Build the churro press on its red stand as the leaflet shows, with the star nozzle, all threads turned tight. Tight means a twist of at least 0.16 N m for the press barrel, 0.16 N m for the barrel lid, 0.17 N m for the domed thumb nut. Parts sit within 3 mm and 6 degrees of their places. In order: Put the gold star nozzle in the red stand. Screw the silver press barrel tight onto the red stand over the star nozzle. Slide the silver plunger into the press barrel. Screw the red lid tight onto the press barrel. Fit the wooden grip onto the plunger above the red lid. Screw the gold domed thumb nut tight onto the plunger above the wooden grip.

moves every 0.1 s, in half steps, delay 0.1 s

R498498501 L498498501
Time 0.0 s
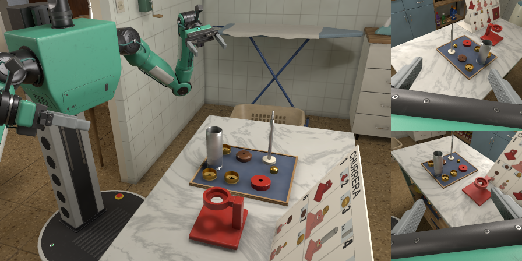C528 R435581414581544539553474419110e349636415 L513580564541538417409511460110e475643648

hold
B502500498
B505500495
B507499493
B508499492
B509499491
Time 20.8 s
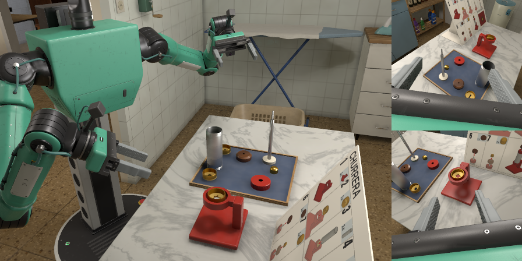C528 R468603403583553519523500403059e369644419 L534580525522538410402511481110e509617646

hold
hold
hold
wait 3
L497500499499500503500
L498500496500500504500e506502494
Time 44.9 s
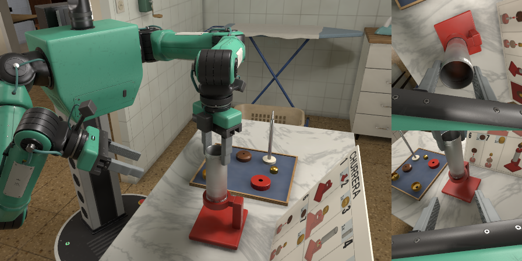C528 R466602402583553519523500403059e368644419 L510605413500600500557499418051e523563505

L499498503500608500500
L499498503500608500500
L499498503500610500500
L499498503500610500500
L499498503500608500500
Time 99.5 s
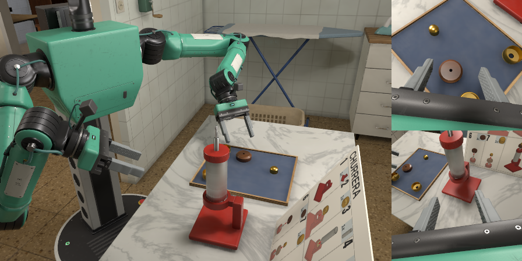C528 R466602403583553519523500403059e368645418 L536641493525569432406502467076e541591620

hold
hold
hold
hold
hold
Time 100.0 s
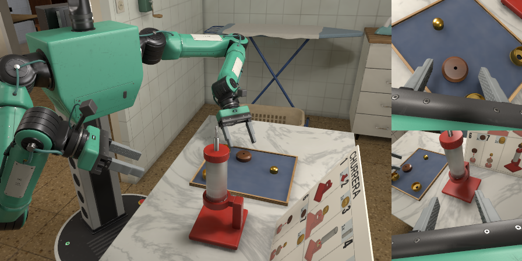C528 R467602403583553519523500403059e368645418 L537644493525568431406500466076e540591620

L499498498
L496498497
L496498497
hold
hold
L500514496500498500500
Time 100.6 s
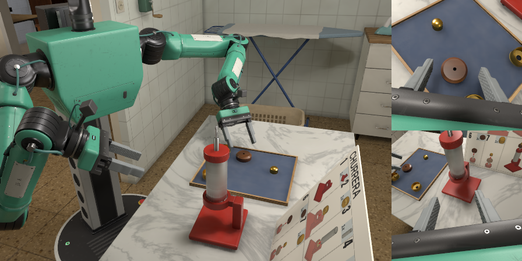C528 R467602403583553519523500403059e368645418 L536644492525568431406500466076e541591620

L503530489
L502538487
L503536489
L501530493
L502520495500500500460
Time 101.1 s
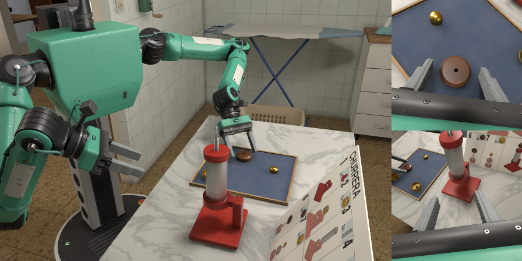C528 R467602403583553519523500403059e368645418 L538653489525568432406500465076e542596616

L500510496500500500460
L499502498500500500460
L498500501500500500490
L498500501500500500490
L498500501500500500490
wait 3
L495468496
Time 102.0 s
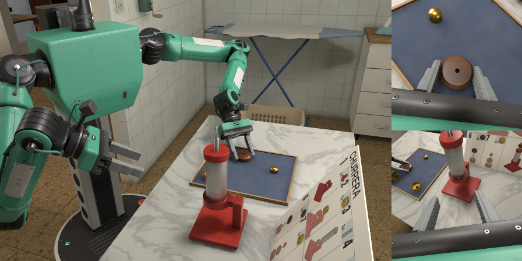C528 R466602403583553519523500403059e368645418 L538654489525568432406500465052e542597615

L493436488
L488414473500502500500e516476474
L482404457500504500500
L480402445501506497500
L475406441502506499500
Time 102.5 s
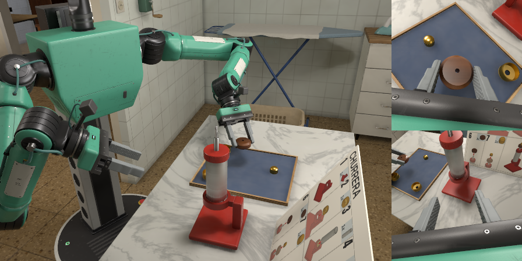C528 R466602403583553519523500403059e368645419 L535633480524569431405500468052e546593607

L476406438500506500500
L475406436498506501500
L475410436500506500500e520476413
L474412434499506498500e516470410
L473410433499506498500e512470412
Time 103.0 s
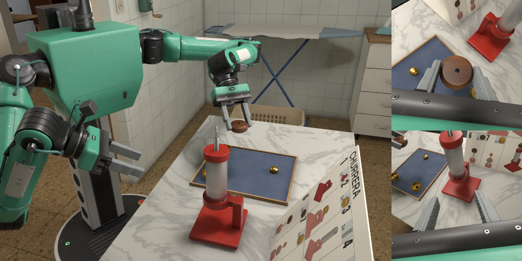C528 R467602403583553519523500403059e368645418 L529608462520569430404500473052e551587585

L473412433498506501500e506468409
L473412433498506501500
L473414433499506498500
L473414433499506498500
L473418433
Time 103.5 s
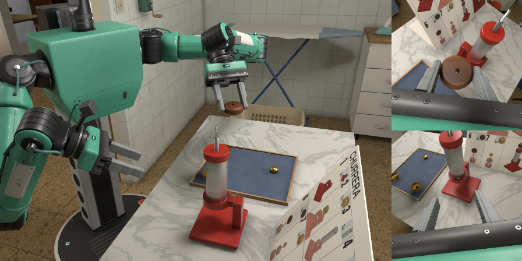C528 R467602403583553519523500403059e368645418 L522585443516569429402500478052e552578561

L479430443500502500500
L482444457498502501500
L491468478
hold
hold
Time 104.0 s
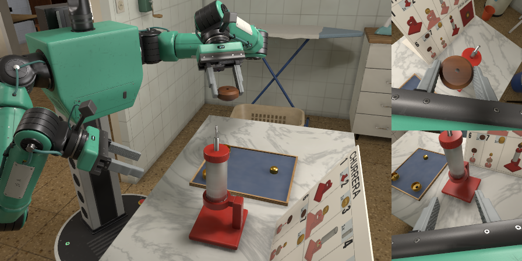C528 R466602402583553519523500403059e368645418 L518573433515568429402500479052e549572549

hold
hold
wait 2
L500498504
hold
hold
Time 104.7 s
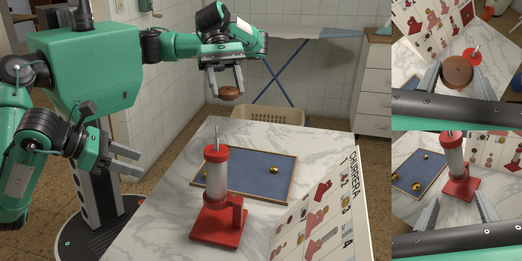C528 R466602403583553519523500403059e368645418 L519574434515568428402500480052e549572550

hold
L488500477
L478502450502500499500
L473504433e478488437
L474506430
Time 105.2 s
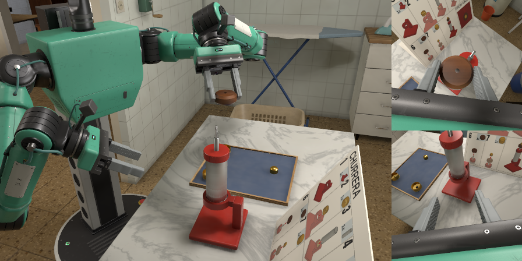C528 R466602402583553519523500403059e369645418 L515575425515569429402500480052e546570541

L477506440
L480510454
L485514467
L490516476
L493516488
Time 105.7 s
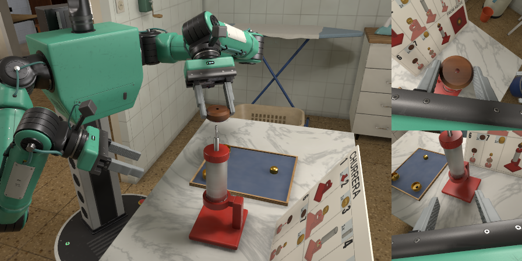C528 R466602402583553519523500403059e369645418 L511578412515569429402500480052e541571530

L497518495
L498516501
L499514503
hold
hold
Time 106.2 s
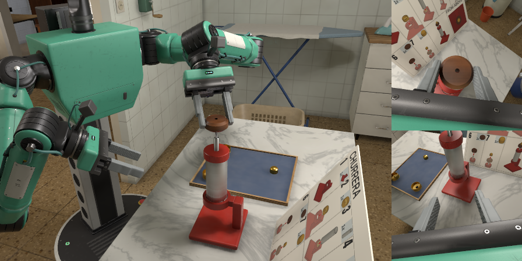C528 R466602402583553519523500403059e369645418 L510583411515569429402500479052e541573529

hold
hold
L499498503
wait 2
L499506503
L499516503
L500520504
L500520504
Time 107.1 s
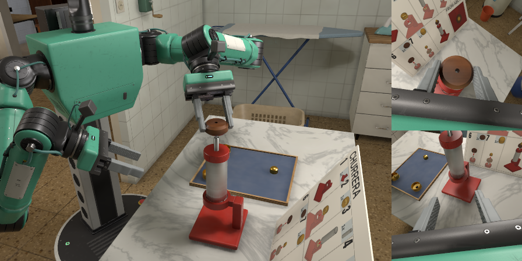C528 R466602402583553519523500403059e369645418 L510586411515569429402500480052e542575530

L499516503
L499512503
L499506503
hold
hold
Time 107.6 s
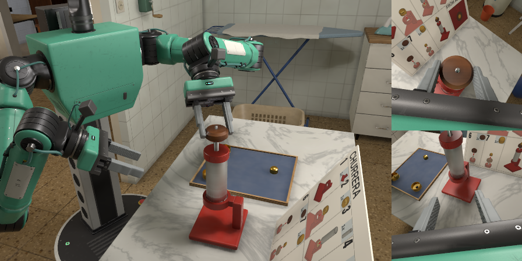C528 R466602402583553519523500403059e369645418 L510588411515569429402500480052e542577530

L499500503500500500518
hold
hold
hold
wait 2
L501476515
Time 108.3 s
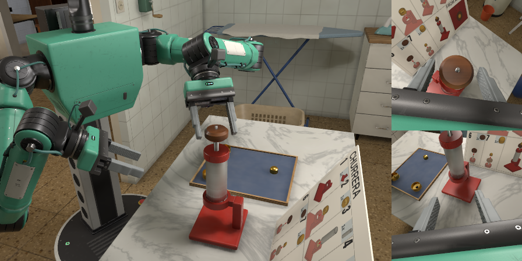C528 R466602402583553519523500403059e369645418 L510589411515569429402500480070e542577530

L505458531
L521464552
L539488565
L556514572
L563532573500500500495
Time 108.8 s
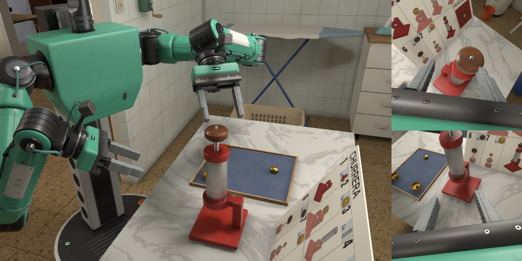C528 R466602403583553519523500403059e369645418 L518584425515569429402500479070e547576543

L565546572503500501500
L564552570508500503491e517522579
L562556567518500504500e511510564
L556558563528500506496
L552558561536500508500
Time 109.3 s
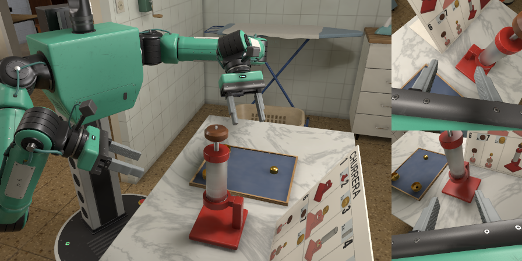C528 R466602403583553519523500403059e369645418 L535599443513577438402500479057e552581563

L551558559538500507495
L549558558538498507500
L548560556536498508496
L545562555536498508500
L542564555538500507500
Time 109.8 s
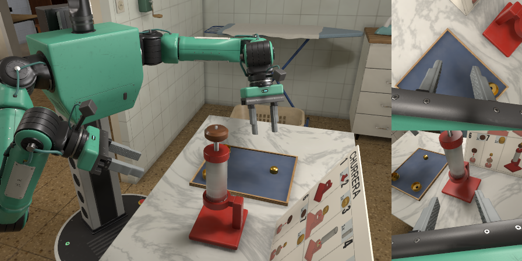C528 R466602403583553519523500403059e369645418 L549616458506594467402499478048e552582567

L540566549538500507500
L535572545535498506500
L530582540531498504500
L524590533525500505500
L513580520514500501500
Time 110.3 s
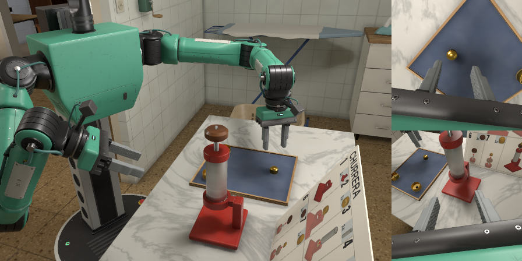C528 R466602403583553519523500403059e369645418 L559637469500600497403500477048e551587564

L505564509504500500500
L499534503
hold
hold
hold
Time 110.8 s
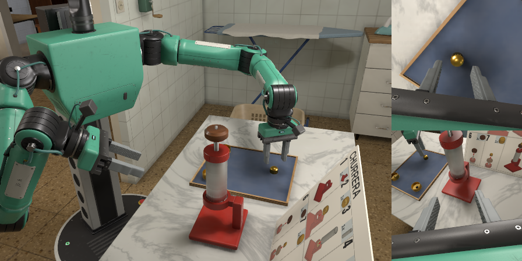C528 R466602403583553519523500403059e369645418 L559646470500600499403500477048e551591564

L498498501
hold
L497498499
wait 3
L496514502
L497528504500498500500e498508496
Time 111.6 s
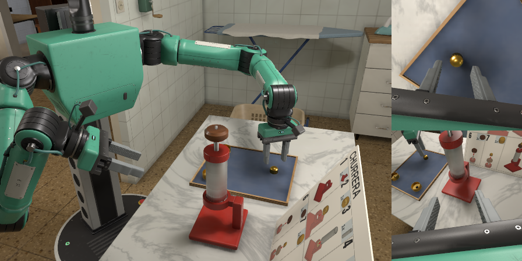C528 R466602403583553519523500403059e369645418 L559646470500600499403500477048e551591563

L497534504e498508496
L498530501
L498526501
L500518500500500500460
L498510501500500500460
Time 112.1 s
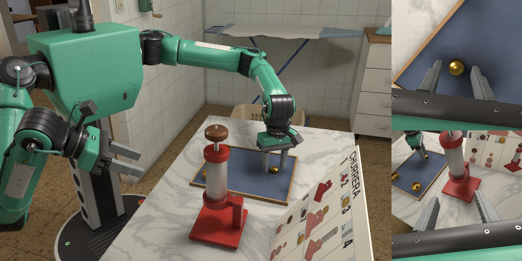C528 R466602403583553519523500403059e369645418 L559655470500600500403500477048e551593563

L498502501500500500460
L498498501500502500476
hold
hold
hold
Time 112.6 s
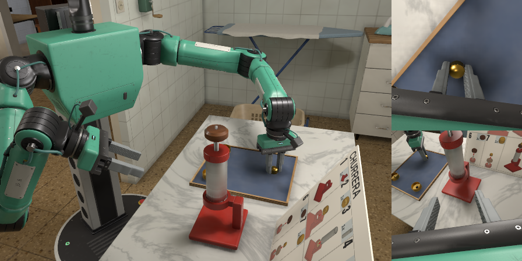C528 R466602403583553519523500403059e369645418 L559656470500600500403500477024e550594563

hold
L496470500500498500500
R501498502 L492440493500494500500
R509494504500502496500 L481414481499480498500
R518492509502502490500 L469402467500462500500
R524492512502502487500 L459398456500442500500
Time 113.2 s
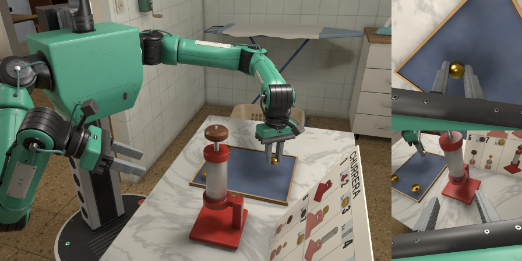C528 R469602403584550519522500402059e370646419 L555640466500600499407500463024e551588560

R525490509502504487500 L454400447500426500500
R525490509501504486500 L450404445500420500500
R523490510502504483497 L449406441500416500500
R523490510503504480500 L446410440502414499500
R523488510503504480500 L443412440500414500500
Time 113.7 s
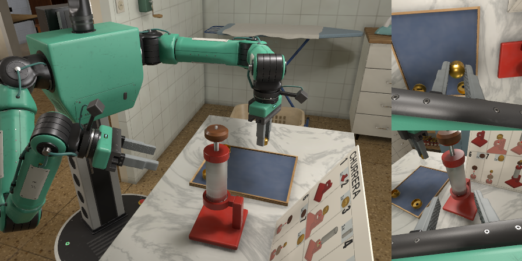C528 R476599406591537517518499402056e375651425 L542614451500600500457500410024e547577542

R523490510503504480500 L442412438500414500500e466432423
R523488510503504480496 L444416437500414500500e461422430
R523488510504502482500 L443414435500416500500e453428428
R523490510504502482500 L441418436500416500500e445428425
R524490508503504480500 L440420434500416500500e438434429
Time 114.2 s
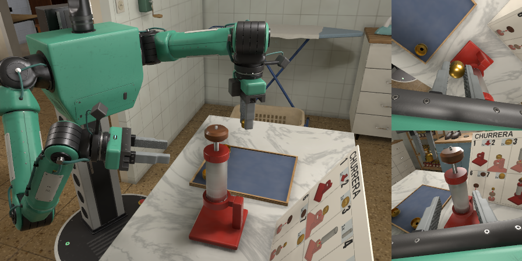C528 R483597408597520515516500401052e380657433 L527592433500600500534500406024e536558523

R523490508503504480500 L440420434500418500500
R523490508503502485500 L439426432500432500500
R523490510502502487497 L440438434499450498500e413446430
R525492509502502490497 L451466446499470498500e427462448
R523494508500502491500 L465490464497486499500
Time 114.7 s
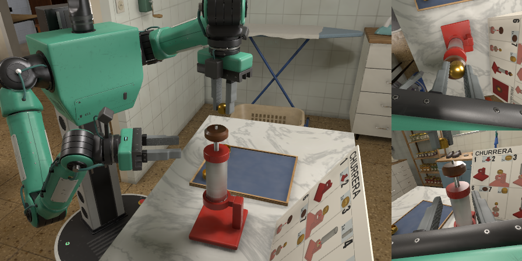C528 R490595410599506513513500401049e385660440 L512575415500600500579500438024e516544505

R515496508 L484504483
R507498505501500497500
hold
hold
hold
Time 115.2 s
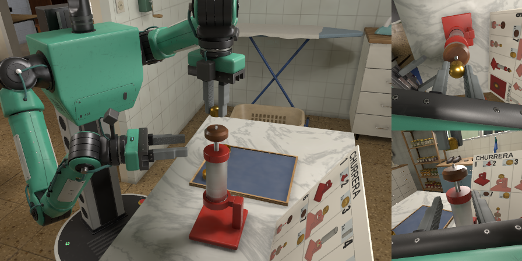C528 R492595410599503513513500401049e387660442 L510575412500600499580499440024e513544503

hold
R500498504 L500498504
hold
L500498504
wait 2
R521500505
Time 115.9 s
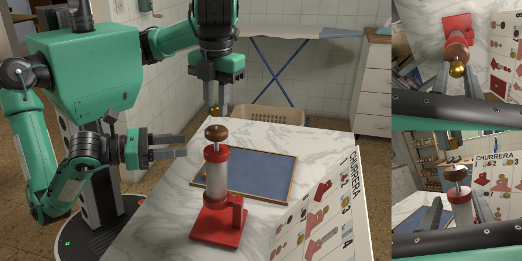C528 R492595410599503513513500401049e387661442 L510575413500600499580499439024e514544503

R542504507500500500492
R557504509
R557502509498500501495
R555500510
R549498508
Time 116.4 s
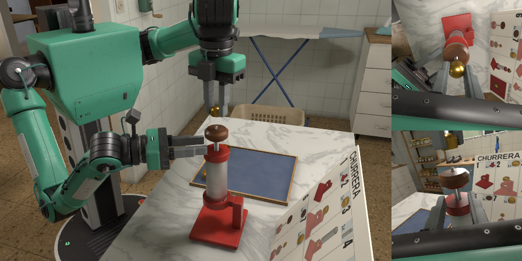C528 R504596412599504513513500401036e394658443 L510576413500600499580499439024e514544503

R540498508
R531500506
R516498505
hold
hold
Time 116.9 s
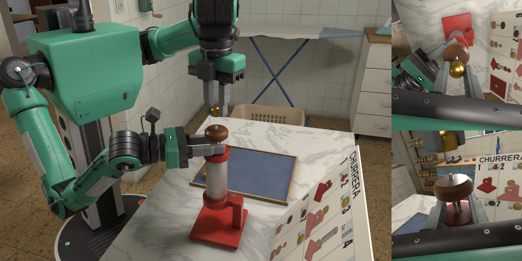C528 R513596413599504513513500401036e400656444 L510575413500600499580499439024e514544503

R496498502500500500464
hold
hold
hold
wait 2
L498512505
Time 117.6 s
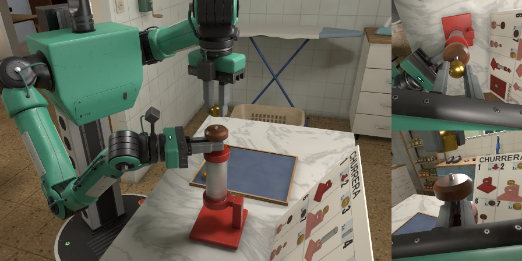C528 R513596413599504513513500401011e400656444 L510575413500600499580499439024e514544503

L498524505
L500526504
L497522504
L497518504
L499514503
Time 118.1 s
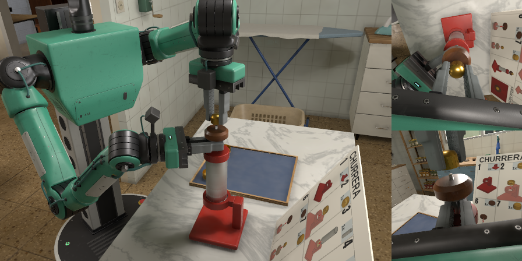C528 R513596413599504513513500401011e400656444 L510582413500600499580499439024e516547504

L499510503
L499506503
L499504503
hold
hold
L499502503500544500500
